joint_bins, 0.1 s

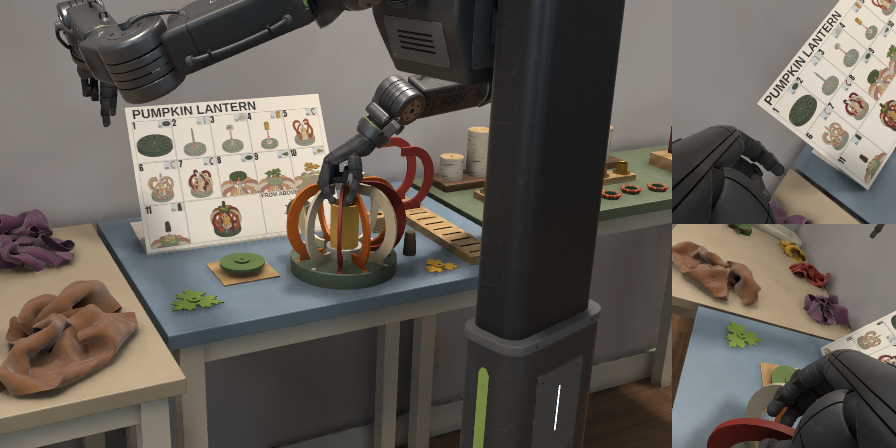R joints 35 33 -89 121 14 -57 56, 301 36 968, -13 14 -98, 74 67 0, 16, tips 13 25 104, 20 54 106, 5 54 106, -8 33 55, -18 33 50. L joints 43 57 -40 85 79 -60 -21, 574 334 1111, 0 0 -100, -82 57 0, 45, tips 13 0 104, 13 -79 105, 6 -37 62, -8 -34 55, -18 -32 50. Torso joints 930. Base. Camera -823 1020 1472, 71 -61 -35, -65 -76 1

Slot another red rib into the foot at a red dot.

129 135 131 137 129 124 131 57 128 128 128 128 128 128 128 128 128 128 128 128 128 128 128 128 128 128 128 128 128 128 144 128 128 128 128 128 128 128 128 128 128 128 128 128 128 128 128 128 128 128
